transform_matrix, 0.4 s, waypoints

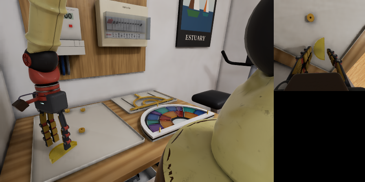R 557 76 50, -1 -2 -100, -98 -22 1, 60. Base. Camera 92 251 361, 57 -76 -30, -80 -60 0
matrix: 0.217 -0.976 -0.008 0.557 -0.976 -0.217 -0.017 0.076 0.015 0.011 -1.000 0.050; gripper: 0.060
base: 0.000 0.000 0.000

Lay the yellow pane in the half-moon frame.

matrix: 0.216 -0.976 0.000 0.557 -0.976 -0.216 -0.004 0.077 0.004 0.001 -1.000 0.049
